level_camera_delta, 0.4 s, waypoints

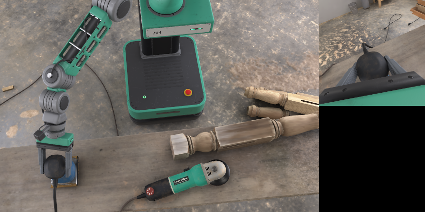R -365 1124 272, -10 70 -70, -99 0 14, 78. Camera 1243, 0 91 42, 100 0 0

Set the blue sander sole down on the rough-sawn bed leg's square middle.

R527403507499499501490
